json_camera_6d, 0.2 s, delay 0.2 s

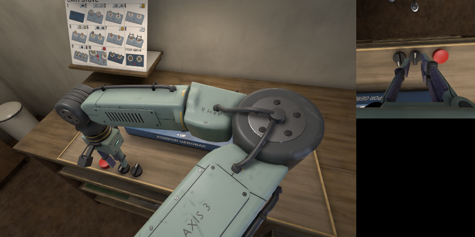R -190 135 550, 8 66 74, -94 -21 28, 26. Base. Camera 554, -8 -67 -74
{"arm": {"position": [-0.190, 0.135, 0.550], "rotation": [-0.338, 0.718, -0.608, -0.938, -0.205, 0.280], "gripper": 0.026}, "base": [0.000, 0.000, 0.000]}

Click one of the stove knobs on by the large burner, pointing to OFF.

{"arm": {"position": [-0.188, 0.144, 0.560], "rotation": [-0.337, 0.717, -0.610, -0.939, -0.206, 0.277], "gripper": 0.023}, "base": [0.000, 0.000, 0.000]}
